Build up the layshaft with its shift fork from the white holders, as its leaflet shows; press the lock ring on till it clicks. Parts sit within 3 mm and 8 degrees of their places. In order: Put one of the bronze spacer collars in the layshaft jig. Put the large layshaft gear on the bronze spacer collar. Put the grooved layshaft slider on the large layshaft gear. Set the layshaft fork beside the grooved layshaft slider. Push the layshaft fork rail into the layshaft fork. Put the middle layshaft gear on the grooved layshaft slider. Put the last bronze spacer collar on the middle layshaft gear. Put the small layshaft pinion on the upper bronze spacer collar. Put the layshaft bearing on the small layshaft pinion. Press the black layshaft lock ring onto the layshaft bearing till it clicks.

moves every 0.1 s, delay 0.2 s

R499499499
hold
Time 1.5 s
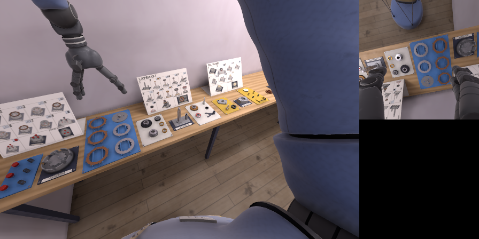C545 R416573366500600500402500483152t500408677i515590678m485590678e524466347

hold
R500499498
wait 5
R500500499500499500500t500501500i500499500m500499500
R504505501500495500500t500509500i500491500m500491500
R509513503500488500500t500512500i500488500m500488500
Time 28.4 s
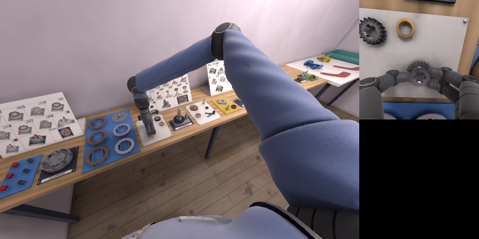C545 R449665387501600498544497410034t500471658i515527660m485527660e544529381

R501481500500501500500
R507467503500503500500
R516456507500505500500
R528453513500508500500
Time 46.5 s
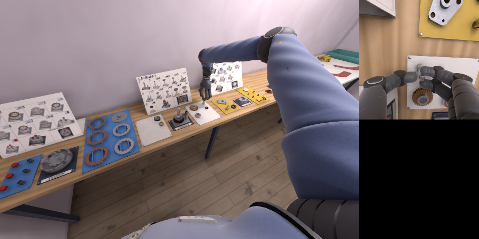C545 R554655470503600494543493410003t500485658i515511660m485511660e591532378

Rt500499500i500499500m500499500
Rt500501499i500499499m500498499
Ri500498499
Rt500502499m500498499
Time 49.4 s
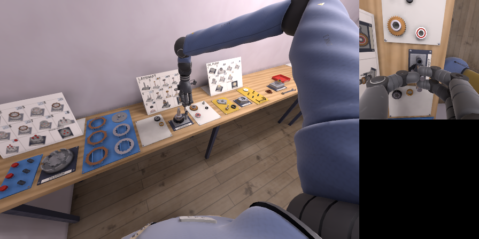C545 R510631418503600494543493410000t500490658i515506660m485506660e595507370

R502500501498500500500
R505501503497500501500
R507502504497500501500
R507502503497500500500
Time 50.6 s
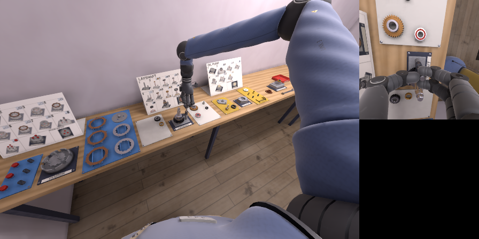C545 R513636420502599489543489411000t500490658i515506660m485506660e596511372

R499511499
R500513499
R500512499e498508503
R500508499e498505502
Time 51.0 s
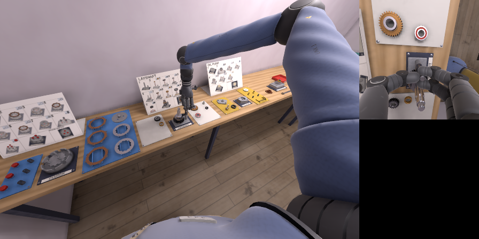C545 R513643420502599489543489411000t500490658i515506660m485506660e595516374

Rt500498500i500502500m500503500
Rt500493500i500509500m500509500
Rt500490500i500513500m500513500
Ri500512500m500512500
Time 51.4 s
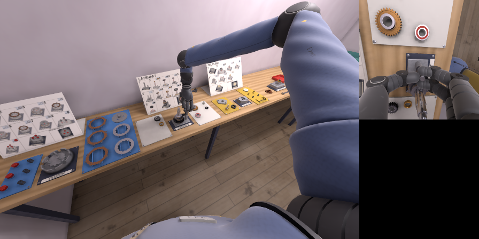C545 R513646420502599489543489411000t500489658i515506660m485506659e595516374

R499499499i500510501m500510501
Ri500504501m500504501
Ri500501500m500501500
Ri500499500m500499500
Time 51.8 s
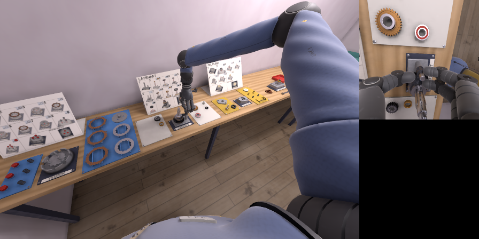C545 R513646420502599489543489411017t500480658i515519660m485519660e595516374

R499498498
Ri500499500
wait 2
R499490499502500501500
R500479500503500501500t500495500i500504500m500504500
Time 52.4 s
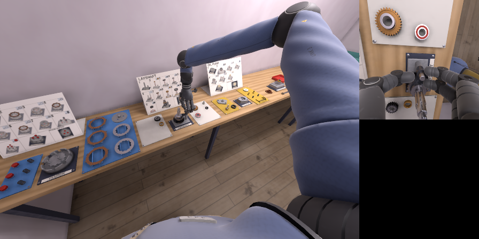C545 R513646420502599489543489411018t500479658i515520660m485520660e595516374

R503465503506500500500t500486502i500513500m500513500
R506461510507500500500t500486502i500513500m500513500
R515477526e506489494
R524502541t500496500
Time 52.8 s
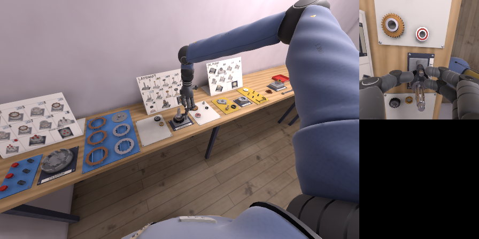C545 R514639421501600493544493410027t500474659i515524660m485524660e598512371

R526525547500500500500
R524536544t500500499
R523539539
R519534533
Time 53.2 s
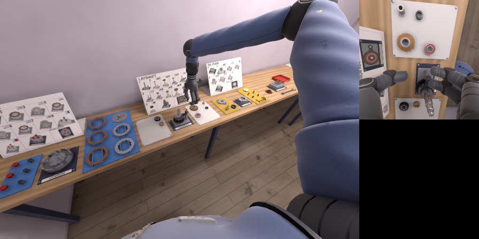C545 R523639438501600497544497410046t500464660i515533660m485533660e598515373

R514526525e492526509
R510518517e497526507
R506509509e501520504
R502504503e499513503
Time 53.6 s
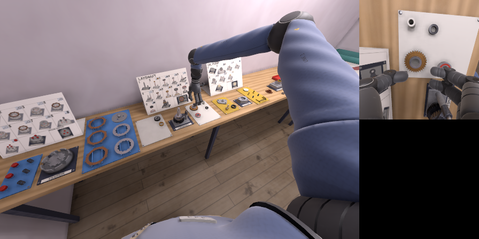C545 R531653451501600496544496410046t500465659i515533660m485533660e595525376

hold
hold
hold
hold
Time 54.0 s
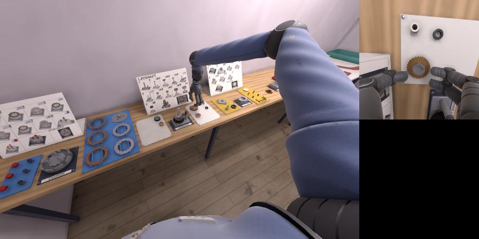C545 R532655453501600497544497410046t500465659i515533660m485533660e595527376

R499506498
R498513498
R498520498
R498522499t500502500i500498500m500498500
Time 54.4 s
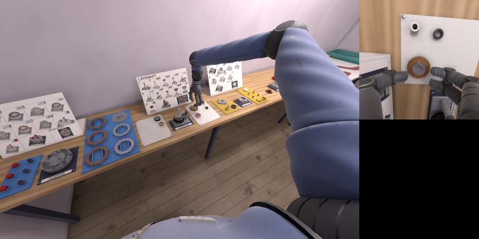C545 R532655453501600497544497410046t500465659i515533660m485533660e595528376

R499518498i500497499m500498499
R500512498i500498500m500498500
R500504499
hold
